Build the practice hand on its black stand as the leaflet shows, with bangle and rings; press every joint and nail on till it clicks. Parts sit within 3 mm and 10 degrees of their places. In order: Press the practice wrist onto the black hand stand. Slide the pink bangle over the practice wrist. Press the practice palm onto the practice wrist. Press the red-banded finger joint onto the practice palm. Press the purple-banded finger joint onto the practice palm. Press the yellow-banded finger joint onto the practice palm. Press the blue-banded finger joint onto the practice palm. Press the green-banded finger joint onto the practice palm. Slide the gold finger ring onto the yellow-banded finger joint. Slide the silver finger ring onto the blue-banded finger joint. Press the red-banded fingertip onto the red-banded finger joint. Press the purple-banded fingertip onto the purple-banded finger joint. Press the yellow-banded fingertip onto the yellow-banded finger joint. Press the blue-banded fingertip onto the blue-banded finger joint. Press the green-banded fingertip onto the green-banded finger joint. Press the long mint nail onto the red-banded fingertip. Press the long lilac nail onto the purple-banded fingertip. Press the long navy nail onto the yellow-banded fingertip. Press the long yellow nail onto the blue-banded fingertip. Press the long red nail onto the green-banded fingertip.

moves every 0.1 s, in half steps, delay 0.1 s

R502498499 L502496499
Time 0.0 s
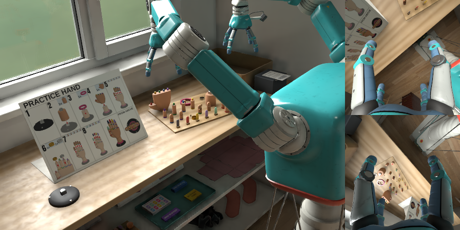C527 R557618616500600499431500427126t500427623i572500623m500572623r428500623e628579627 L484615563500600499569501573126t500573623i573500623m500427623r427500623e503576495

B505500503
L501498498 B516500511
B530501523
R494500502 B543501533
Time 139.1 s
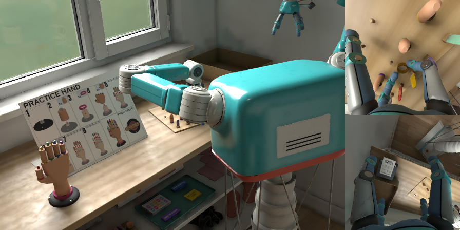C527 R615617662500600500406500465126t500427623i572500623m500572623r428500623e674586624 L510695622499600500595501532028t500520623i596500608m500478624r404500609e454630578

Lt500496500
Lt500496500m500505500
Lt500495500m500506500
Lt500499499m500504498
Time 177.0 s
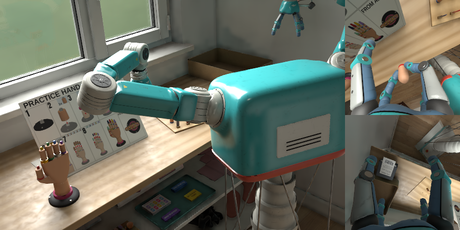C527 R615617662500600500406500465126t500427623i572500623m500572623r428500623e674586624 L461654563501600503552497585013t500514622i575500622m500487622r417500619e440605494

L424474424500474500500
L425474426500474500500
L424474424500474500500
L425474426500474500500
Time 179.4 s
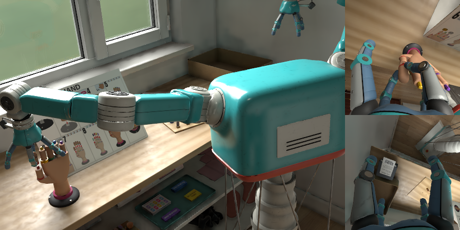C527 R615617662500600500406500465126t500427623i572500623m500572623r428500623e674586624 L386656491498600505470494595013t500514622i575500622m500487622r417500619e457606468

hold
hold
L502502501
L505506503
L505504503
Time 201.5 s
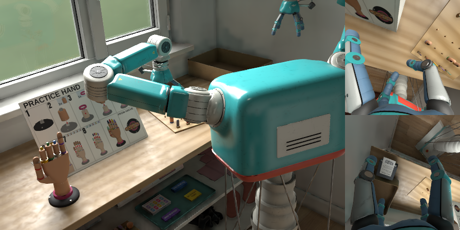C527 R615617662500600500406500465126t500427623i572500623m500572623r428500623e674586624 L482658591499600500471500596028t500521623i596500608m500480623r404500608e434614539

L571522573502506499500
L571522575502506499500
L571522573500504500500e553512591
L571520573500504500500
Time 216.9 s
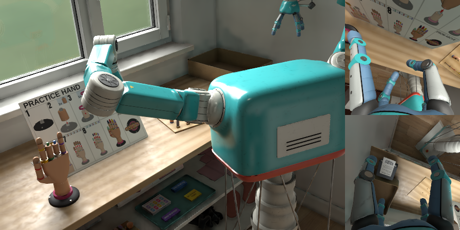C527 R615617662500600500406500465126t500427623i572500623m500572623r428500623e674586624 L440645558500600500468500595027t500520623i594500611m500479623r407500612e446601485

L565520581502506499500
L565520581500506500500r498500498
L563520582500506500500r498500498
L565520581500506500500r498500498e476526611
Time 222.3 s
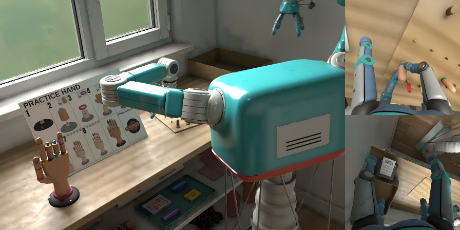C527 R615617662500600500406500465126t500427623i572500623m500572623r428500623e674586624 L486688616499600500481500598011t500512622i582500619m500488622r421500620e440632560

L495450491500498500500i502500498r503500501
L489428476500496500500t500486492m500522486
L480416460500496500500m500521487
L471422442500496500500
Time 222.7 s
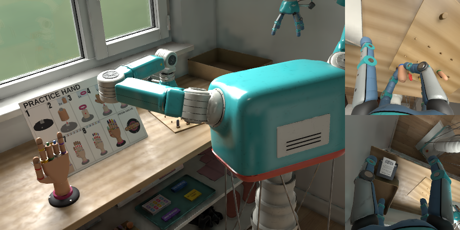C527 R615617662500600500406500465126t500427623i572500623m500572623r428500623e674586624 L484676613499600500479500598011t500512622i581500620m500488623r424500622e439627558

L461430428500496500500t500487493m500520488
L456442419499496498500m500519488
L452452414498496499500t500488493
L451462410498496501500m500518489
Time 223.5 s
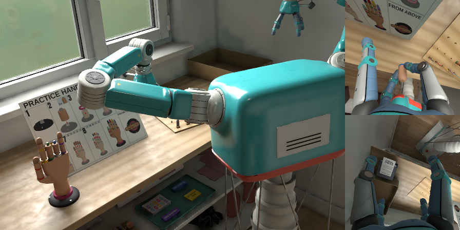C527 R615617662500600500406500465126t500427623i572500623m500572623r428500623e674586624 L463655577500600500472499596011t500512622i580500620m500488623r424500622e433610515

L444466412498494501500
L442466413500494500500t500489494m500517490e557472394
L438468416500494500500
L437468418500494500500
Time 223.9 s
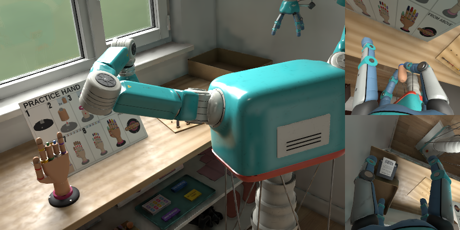C527 R615618662500600500406500465126t500427623i572500623m500572623r428500623e674586624 L451648558500600501468499595011t500512622i580500620m500488623r424500622e444602488

L437468418498494501500m500516491
L435468419498494501500
L431468420500496500500e539502455
L430468424500496500500e528506467
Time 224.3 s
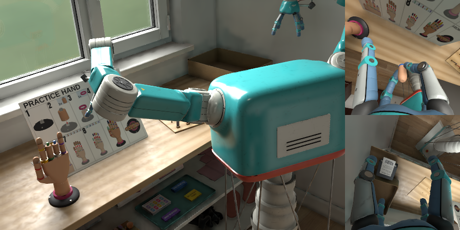C527 R615617662500600500406500465126t500427623i572500623m500572623r428500623e674586624 L436642540500600500464500593011t500512622i580500620m500488623r424500622e456599473

L429468425500494500500e523502477
L427468425e516500485
L427470425499496502500e509500493
L427472427499494502500e502500499
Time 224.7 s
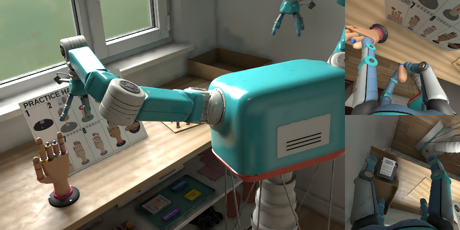C527 R615617662500600500406500465126t500427623i572500623m500572623r428500623e674586624 L420635524500600501461499592011t500512622i580500620m500488623r424500622e461600467

L427476427e497500503
L430482429500496500500e491500507
L439498439500496500500e491502507
L454518455
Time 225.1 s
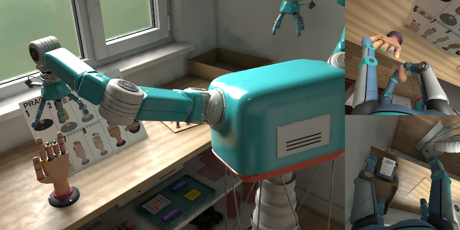C527 R615617662500600500406500465126t500427623i572500623m500572623r428500623e674586624 L404631509500600501457499590011t500512622i580500620m500488623r424500622e461600468

L473532472
L488536487
L499532496
L502524501
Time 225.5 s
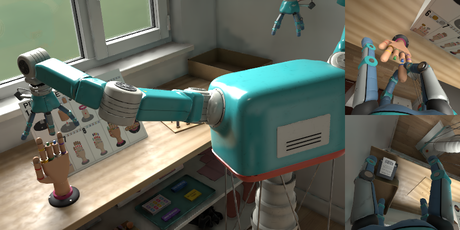C527 R615617662500600500406500465126t500427623i572500623m500572623r428500623e674586624 L399638503500600500457500590011t500512622i580500620m500488623r424500622e460601468

L501514502
L500504500
L501500498500498500500
hold
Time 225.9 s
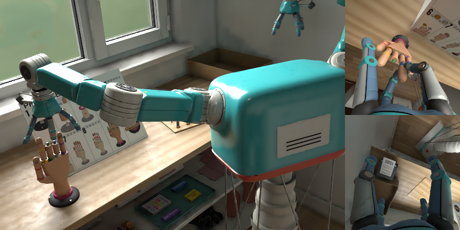C527 R615617662500600500406500465126t500427623i572500623m500572623r428500623e674586624 L399641504500600500457500590011t500512622i580500620m500488623r424500622e461602467

L500496500
L500500500501500502500
L501504498
L501506498502500501500
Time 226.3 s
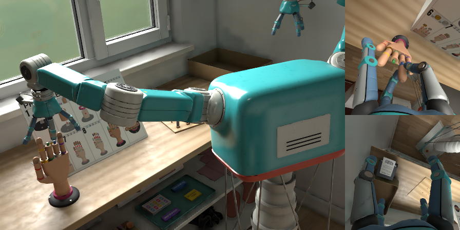C527 R615617662500600500406500465126t500427623i572500623m500572623r428500623e674586624 L399642504499600501456499590011t500512622i580500620m500488623r424500622e461602467

L499504498
L500504500
L500504500
L500504500
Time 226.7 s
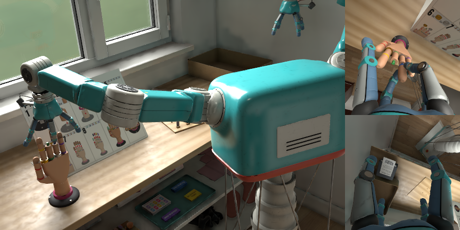C527 R615617662500600500406500465126t500427623i572500623m500572623r428500623e674586624 L399643504499600502456498590011t500512622i580500620m500488623r424500622e461602466

L501506498
hold
L500502500
hold
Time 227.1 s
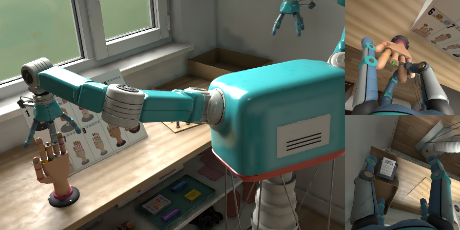C527 R615617662500600500406500465126t500427623i572500623m500572623r428500623e674586624 L400644503499600502456498590011t500512622i580500620m500488623r424500622e462602466

hold
L499506498
L499512498
L500514500
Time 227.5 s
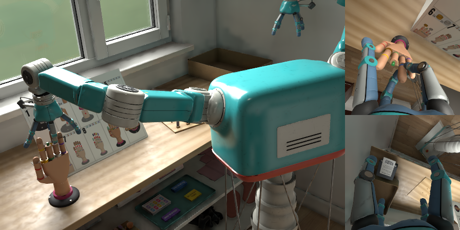C527 R615617662500600500406500465126t500427623i572500623m500572623r428500623e674586624 L399645503499600502456498590011t500512622i580500620m500488622r424500622e462602466

L500516500
L499518498t500488493m500517490
L498520499t500486492m500518489
Lt500485491m500520488
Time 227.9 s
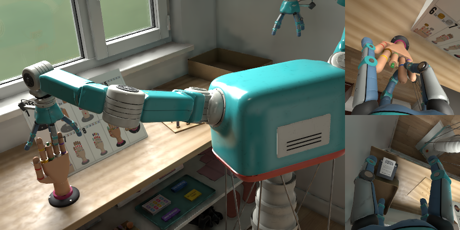C527 R615618662500600500406500465126t500427623i572500623m500572623r428500623e674586624 L400647503499600502456498590010t500513622i581500620m500489622r424500622e462602466

Lt500483490m500522487
L499502498t500480487m500525484
L499494498m500526483e498506499
L499494498
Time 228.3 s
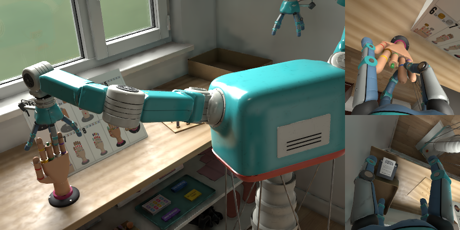C527 R615618662500600500406500465126t500427623i572500623m500572623r428500623e674586624 L400647503499600502456498590010t500512622i581500620m500489622r424500622e462602466

L500496500m500525483
Lt500482488m500524484
Lt500483489m500523485
Lt500487492i503500498m500517490
Lt500495498i501500499m500506497
Lt500501500i501500500m500499500
Lt500502500m500498500
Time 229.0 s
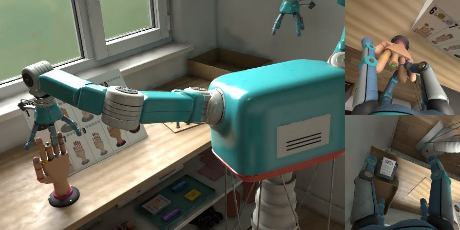C527 R615617662500600500406500465126t500427623i572500623m500572623r428500623e674586624 L399646503499600502456498590012t500513622i580500621m500488622r424500622e462603466

Lt500503500m500497500
Lt500504500m500497500
Lt500505500i508500495m500494500r490500495
Li508500494r488500494
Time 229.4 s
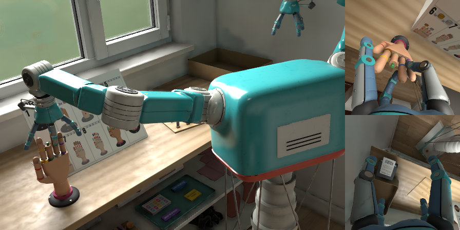C527 R615617662500600500406500465126t500427623i572500623m500572623r428500623e674586624 L399646504499600502456498590019t500517623i581500620m500485622r424500622e462603466

Lt500503500r488500493
Li508500494m500497501r489500492
Li509500493r491500493
Li507500495r492500494
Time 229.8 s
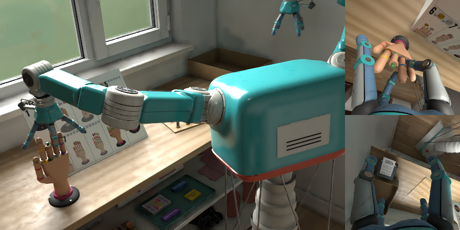C527 R615617662500600500406500465126t500427623i572500623m500572623r428500623e674586624 L399646504499600502456498590027t500520623i588500615m500480623r410500614e462603466

L499496498
L499484498i503500497
L500468500i503500497
L502458499
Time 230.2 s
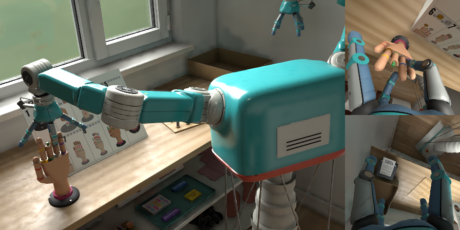C527 R615617662500600500406500465126t500427623i572500623m500572623r428500623e674586624 L399644503499600502456498590028t500521623i594500611m500479623r404500609e461603466

L504452499
L511450509
L521454523
L542474546500502500500
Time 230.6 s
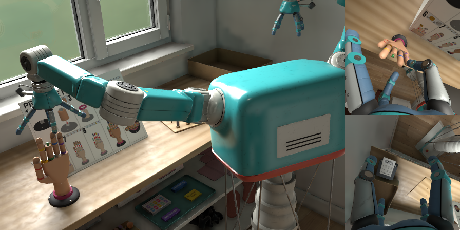C527 R615617662500600500406500465126t500427623i572500623m500572623r428500623e674586624 L401634505499600502456498590028t500521623i596500609m500479623r404500609e461601467

L561494568500504500500e503502497
L570508576500504500500e501506498
L573518579500504500500e498502501
L570522578500504500500e491500507
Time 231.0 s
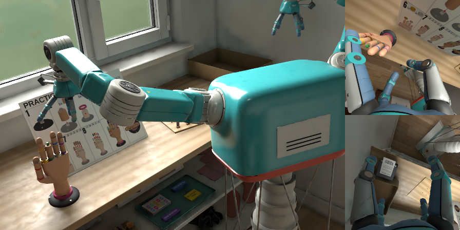C527 R615617662500600500406500465126t500427623i572500623m500572623r428500623e674586624 L414634520498600501459498591028t500521623i596500608m500479623r404500609e462600467

L570524578499504498500
L570526578499504498500
L570524578502504499500
L570524578502506499500
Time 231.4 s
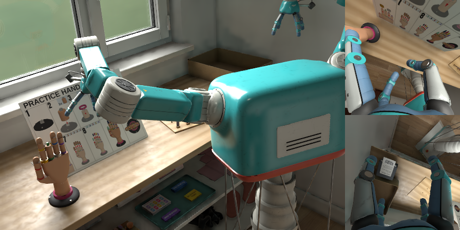C527 R615617662500600500406500465126t500427623i572500623m500572623r428500623e674586624 L430640537498600500462499592028t500521623i596500608m500479623r404500609e458600470

L570524578
L570526578499504498500
L570526578499506498500
L570524576
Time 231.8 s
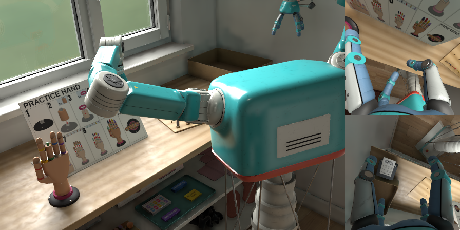C527 R615617662500600500406500465126t500427623i572500623m500572623r428500623e674586624 L446646555499600500465499594028t500521623i596500608m500479623r404500609e450600480

L570526578500504500500
L570524578500506500500
L570524578
L570524578502504499500e468532621
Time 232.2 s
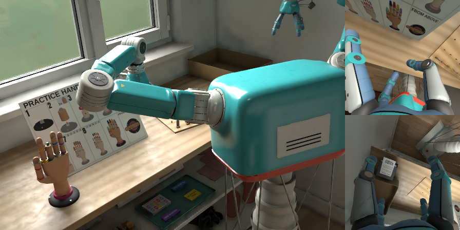C527 R615617662500600500406500465126t500427623i572500623m500572623r428500623e674586624 L461652572499600500469500595028t500521623i596500608m500479623r404500609e437606501

L570526578500506500500
L572524577500506500500
L572526577499504498500
L570524576499504498500
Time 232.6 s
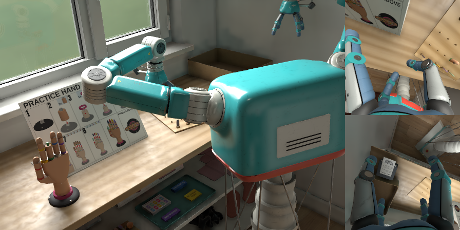C527 R615617662500600500406500465126t500427623i572500623m500572623r428500623e674586624 L477658589499600500472500596028t500521623i596500608m500479623r404500609e433613530

L570524578502504499500
L570526578502504499500
L570524576500506500500
L571524575
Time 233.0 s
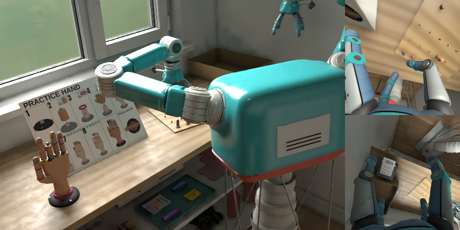C527 R615617662500600500406500465126t500427623i572500623m500572623r428500623e674586624 L492664607499600500475500597028t500521623i596500608m500479623r404500609e439620555

L572526577502504499500e561514589
L567530574502504499500
L564532569502504499500
L556534559
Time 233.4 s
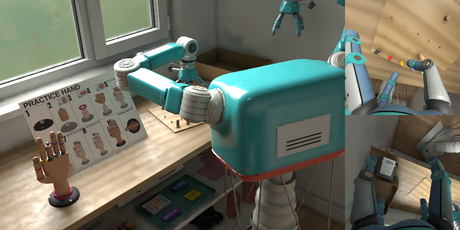C527 R615617662500600500406500465126t500427623i572500623m500572623r428500623e674586624 L507671623499600499479501598028t500521623i596500608m500479623r404500609e451623575

L545534547502502499500
L530536533
L520536519500502500500
L509528508
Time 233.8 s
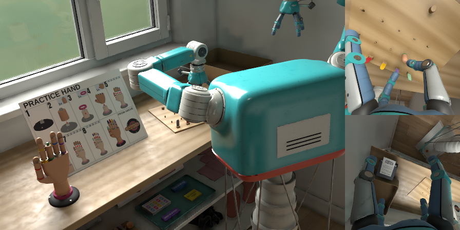C527 R615617662500600500406500465126t500427623i572500623m500572623r428500623e674586624 L516679633500600499480500598028t500521623i596500608m500479623r404500609e462628585

L502518501
L501508498
L501500498
hold
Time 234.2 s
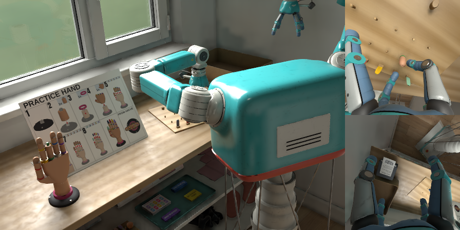C527 R615617662500600500406500465126t500427623i572500623m500572623r428500623e674586624 L517683634499600499481501598028t500521623i596500608m500479623r404500609e463631586

hold
L499508498
L499522498
L502532499
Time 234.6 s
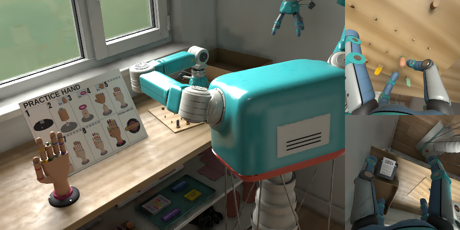C527 R615617662500600500406500465126t500427623i572500623m500572623r428500623e674586624 L517685634500600499481501598028t500521623i596500608m500479623r404500609e463631586

L502534499
L501528498
L499522498
L499516498
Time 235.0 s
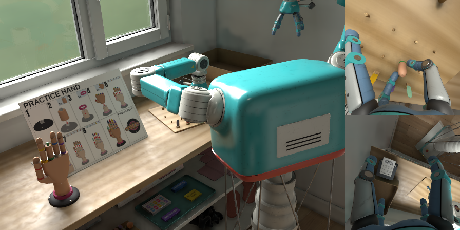C527 R615617662500600500406500465126t500427623i572500623m500572623r428500623e674586624 L517692634500600499481501598028t500521623i596500608m500479623r404500609e463635586

L500510500
hold
hold
hold
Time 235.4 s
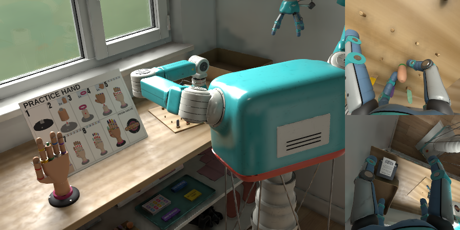C527 R615617662500600500406500465126t500427623i572500623m500572623r428500623e674586624 L517694634500600499481501598028t500521623i596500608m500479623r404500609e464637586

Lt500496501m500505500
hold
Lt500496500m500506500
Lt500496500
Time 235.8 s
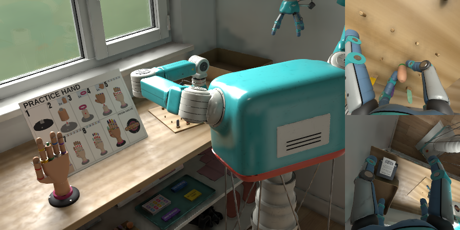C527 R615617662500600500406500465126t500427623i572500623m500572623r428500623e674586624 L517694634500600499481501598022t500518624i596500608m500483623r404500609e464637586

Lt500490495i498500502m500514493r501500501
Lt500497500i501500500m500503500r500500499
Lt500493496i498500502m500512494r501500501
Lt500487493i495500504m500521488r503500503
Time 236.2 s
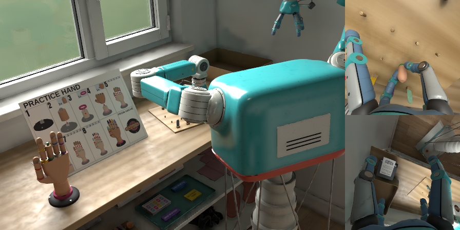C527 R615617662500600500406500465126t500427623i572500623m500572623r428500623e674586624 L517694634500600499481501598015t500514623i596500608m500486623r405500610e464637586

Lt500482489i493500505m500527482r505500504
Lt500485491i494500505m500524484r506500505
L501490498i496500503m500523485r506500504
L501476498t500487492m500521487r505500504
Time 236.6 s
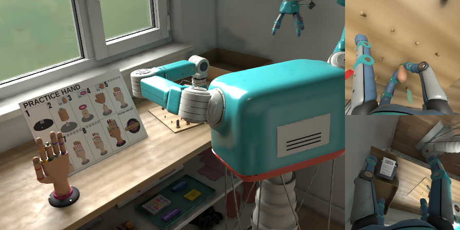C527 R615617662500600500406500465126t500427623i572500623m500572623r428500623e674586624 L517694634500600499481501598011t500513622i587500616m500488622r410500614e464637586

L501468498i499500501r505500503
L501470498t500487493m500520488r505500503
L499478498i499500501r503500502
Lr504500502
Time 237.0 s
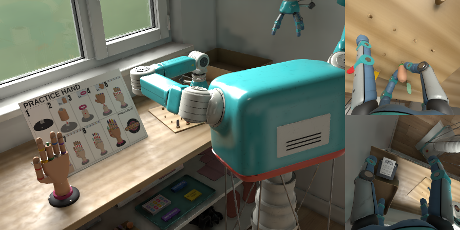C527 R615617662500600500406500465126t500427623i572500623m500572623r428500623e674586624 L517689634500600499481501598012t500513622i585500617m500488622r416500618e463634586

hold
hold
L496482495t500487493m500519489r503500502
L490466486t500488493r504500502
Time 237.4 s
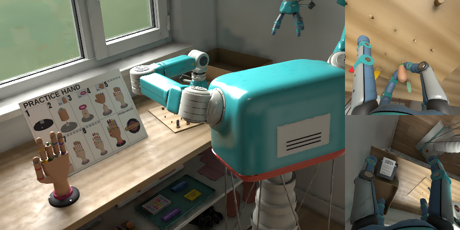C527 R615618662500600500406500465126t500427623i572500623m500572623r428500623e674586624 L517688633500600499481501598012t500513622i585500618m500488622r420500620e463634586

L474454468502498501500m500518489
L456450448501496502500r501500500
L441450434500496500500r501500500
L435456427
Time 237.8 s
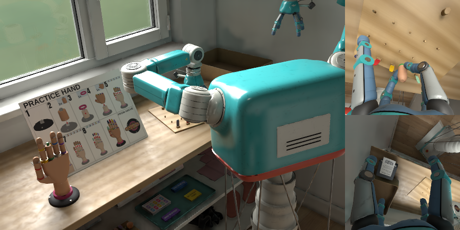C527 R615617662500600500406500465126t500427623i572500623m500572623r428500623e674586624 L509678625499600500479500598012t500513622i585500618m500488622r423500621e456629580

L434460423500496500500m500519489r502500501
L434462423
L432464424498496501500
L430466422498496501500
